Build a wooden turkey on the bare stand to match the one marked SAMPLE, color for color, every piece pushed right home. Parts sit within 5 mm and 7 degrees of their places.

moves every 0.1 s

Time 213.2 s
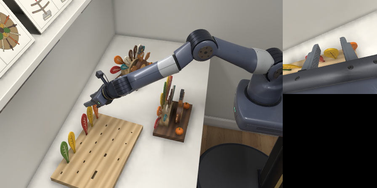C543 R440731485430564530538499592047e556654480

R499501494
R501500498
hold
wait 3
R501498502
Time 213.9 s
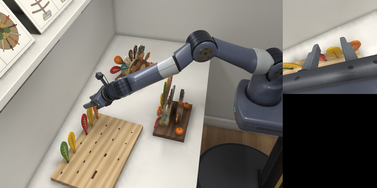C543 R440731484429564529538500593047e556655479

hold
hold
hold
R499508501
R498516501499499500500
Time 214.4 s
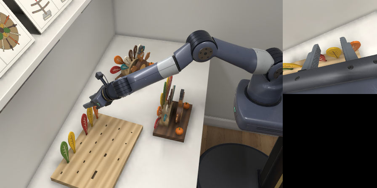C543 R439732485429564529538500593047e555656480

R498522501499498500500
R499521501500498500500
R500517500
R501513500
